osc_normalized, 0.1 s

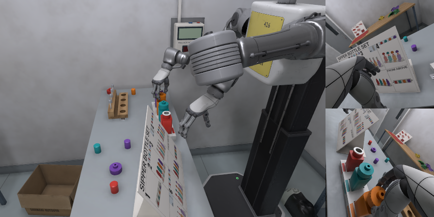R 483 -264 152, -1 0 -100, 77 64 -1, 44, tips 13 19 134, 26 80 136, 7 81 135, -12 47 60. L 403 139 207, 0 0 -100, -94 -34 0, 104, tips 9 10 133, 25 -112 135, 6 -113 135, -11 -113 131. Base. Camera 623 790 696, -12 -85 -51, -99 14 1

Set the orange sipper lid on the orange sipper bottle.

[-0.001, -0.005, -0.001, -0.005, 0.000, -0.314, 0.44, 0.000, 0.000, 0.000, 0.000, 0.000, 0.000, 0.000, 0.000, 0.000, 0.000, 0.000, 0.000, 0.000, 0.000, 0.000, 0.000, 0.000, 0.000, -1.00, 0.000, 0.000, 0.000, 0.000, 0.000, 0.000, 0.000, 0.000, 0.000, 0.000, 0.000, 0.000, 0.000, 0.000, 0.000]
